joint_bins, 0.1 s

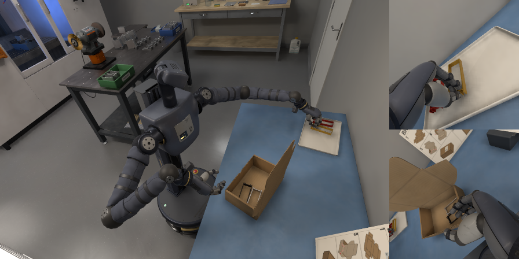R joints 40 66 -17 136 81 -69 120, 445 -155 1040, 14 92 -36, 79 -32 -52, 34, tips 15 23 125, 21 71 126, 4 71 125, -12 72 122, -28 73 109. L joints 43 64 -31 68 64 -48 4, 633 587 850, 20 3 -98, -96 -18 -20, 0, tips 15 -41 124, 25 -52 126, 7 -55 125, -10 -40 63, -21 -39 57. Torso joints 589. Base. Camera 748 -549 1783, -52 52 -67, 77 62 -12

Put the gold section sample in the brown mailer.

128 128 128 128 128 128 128 89 128 128 128 128 128 128 128 128 128 128 128 128 128 128 128 130 132 130 136 128 120 132 0 128 128 128 128 128 128 128 128 128 128 128 128 128 128 127 128 128 128 128
